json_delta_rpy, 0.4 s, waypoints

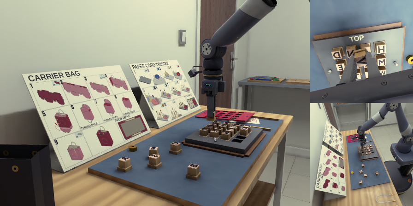R 505 -116 104, 0 0 -100, 14 -99 0, 22. Base. Camera 154 784 337, 54 -82 -20, -84 -55 -1

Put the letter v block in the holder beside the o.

{"arm": {"position": {"x": -65.0, "y": 15.4, "z": 0.2}, "rotation": {"roll": 0.4, "pitch": 0.0, "yaw": 45.8}, "grip": 0.00}, "base": {"forward": -0.1, "left": 0.0, "turn_left": 0.0}}
